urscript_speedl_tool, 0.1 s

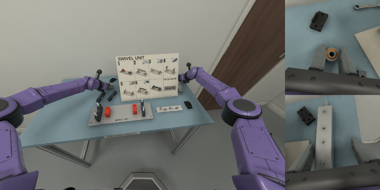R 312 490 672, -18 74 65, 97 4 22, 86. L -260 494 594, 29 67 68, 92 0 -39, 31. Base. Camera 1379, 0 71 71, 100 0 0

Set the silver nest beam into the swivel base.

speedl(in_tool([-0.007, 0.017, -0.004, -0.08, -0.01, 0.01]), a=5) # right
rq_move(49) # right
speedl(in_tool([0.000, 0.000, 0.000, 0.00, 0.00, 0.00]), a=5) # left
rq_move(255) # left
set_base([0.000, 0.000, 0.00])
